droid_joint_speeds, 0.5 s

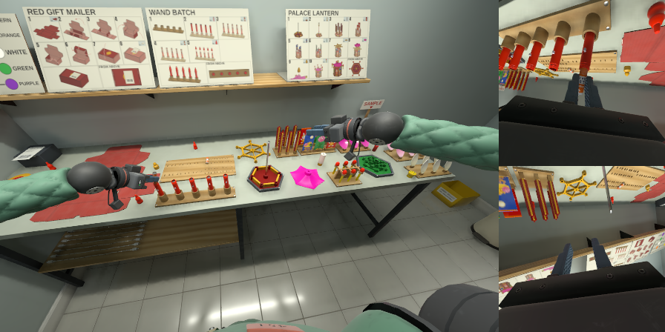R joints 123 87 -124 137 53 -29 42, 649 -330 303, 78 46 -42, -51 86 0, 36. L joints 82 78 -96 135 50 -44 43, 645 292 145, 62 -35 -70, 49 87 0, 12. Torso joints 627. Base. Camera 141 -13 613, 74 -11 -66, -15 -99 0

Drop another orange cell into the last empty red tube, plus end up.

[0.00, 0.00, 0.00, 0.00, 0.00, 0.00, 0.00, 0.67, -0.43, 0.13, 0.13, 0.04, -1.29, 0.49, 0.90, 1.00, 0.000, 0.000, 0.000, 0.000]
